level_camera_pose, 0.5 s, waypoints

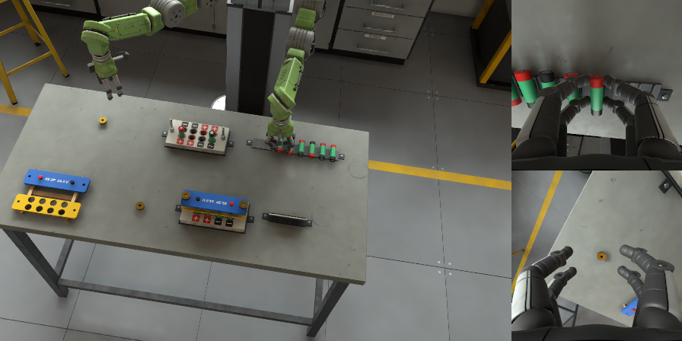R -435 1392 1214, 0 100 0, 50 0 -87, 68, tips 18 -42 146, 18 42 147, -18 42 147, -18 -42 147. L 189 1519 1075, 8 100 -1, -99 8 13, 15, tips 19 15 146, 18 -16 146, -18 -15 146, -18 16 146. Base. Camera 1548, 5 84 53, 100 -6 0
R391848554500600500550500413068t500500500i500500500m500500500r500500500 L547880519508600499401508513015t500500500i500500500m500500500r500500500 B500500500

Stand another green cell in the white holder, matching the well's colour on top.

Rt500500499 L546858519508600498401508514001t500487495i500519493m500518493r500482492
